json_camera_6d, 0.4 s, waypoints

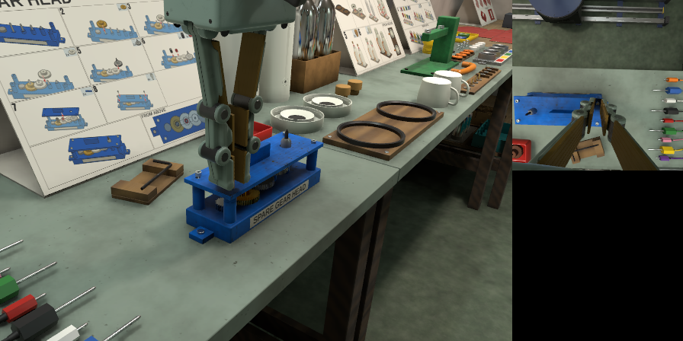R -31 -7 555, -4 90 42, -67 29 -68, 14. Base. Camera 331, 4 -91 -42
{"arm": {"position": [-0.031, -0.007, 0.555], "rotation": [0.739, 0.311, -0.597, -0.672, 0.291, -0.681], "gripper": 0.014}, "base": [0.000, 0.000, 0.000]}

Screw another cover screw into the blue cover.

{"arm": {"position": [-0.031, -0.001, 0.558], "rotation": [0.842, 0.259, -0.473, -0.538, 0.340, -0.772], "gripper": 0.014}, "base": [0.000, 0.000, 0.000]}
